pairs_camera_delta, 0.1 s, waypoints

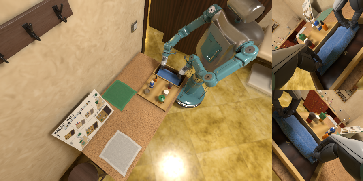R 277 -237 1445, -1 46 89, -38 82 -43, 0, tips 19 43 123, 21 57 126, 5 51 123. L 437 -144 1396, -1 46 89, 72 -61 33, 0, tips 14 -45 122, 22 -54 125, 2 -51 123. Base. Camera 1223, 1 -46 -89

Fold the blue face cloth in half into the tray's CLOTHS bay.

R: position x=+3 y=-2 z=+6 rotation rx=-0.1 ry=-0.3 rz=-0.4 thumb thumb_x=+2 thumb_y=+32 thumb_z=-19 index index_x=-1 index_y=-27 index_z=-13 middle middle_x=+0 middle_y=-7 middle_z=-4 | L: position x=+3 y=-2 z=+7 rotation rx=-0.4 ry=+0.0 rz=-0.1 grip=+1 thumb thumb_x=+6 thumb_y=-31 thumb_z=-18 index index_x=-2 index_y=+23 index_z=-12 middle middle_x=+2 middle_y=+8 middle_z=-5 | base forward=+0 left=+0 turn_left=+0.0
